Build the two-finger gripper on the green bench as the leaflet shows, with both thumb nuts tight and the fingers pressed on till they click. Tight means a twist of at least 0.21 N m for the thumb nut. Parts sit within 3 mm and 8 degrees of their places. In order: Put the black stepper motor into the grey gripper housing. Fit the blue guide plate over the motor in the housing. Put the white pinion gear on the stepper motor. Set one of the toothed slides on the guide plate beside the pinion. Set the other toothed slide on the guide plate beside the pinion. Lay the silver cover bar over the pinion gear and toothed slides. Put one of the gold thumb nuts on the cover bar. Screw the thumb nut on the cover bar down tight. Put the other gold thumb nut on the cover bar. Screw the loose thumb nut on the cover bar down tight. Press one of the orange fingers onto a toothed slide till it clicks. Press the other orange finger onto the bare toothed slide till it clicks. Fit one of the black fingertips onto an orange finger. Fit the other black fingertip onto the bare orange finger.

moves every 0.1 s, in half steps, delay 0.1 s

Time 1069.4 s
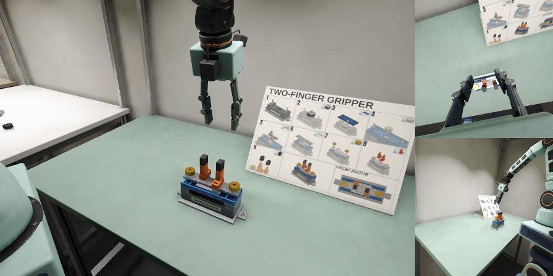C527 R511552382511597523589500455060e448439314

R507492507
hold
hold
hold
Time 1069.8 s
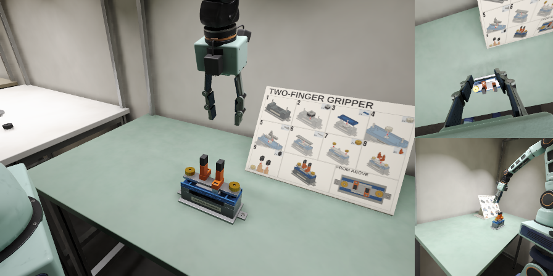C527 R512550383511597523589500455060e449439314

hold
hold
hold
hold
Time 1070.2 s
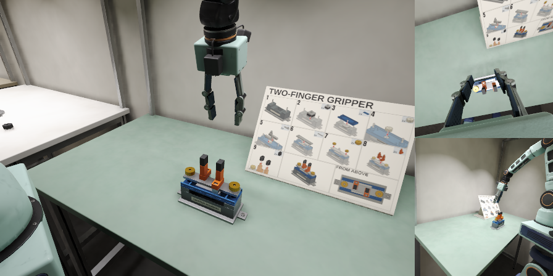C527 R512550383511597524589500455060e449439314

hold
hold
hold
hold
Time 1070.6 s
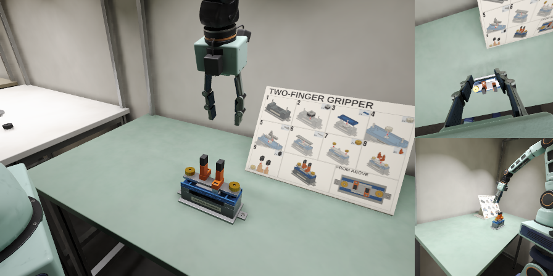C527 R512550383511597524589500455060e449439314

done
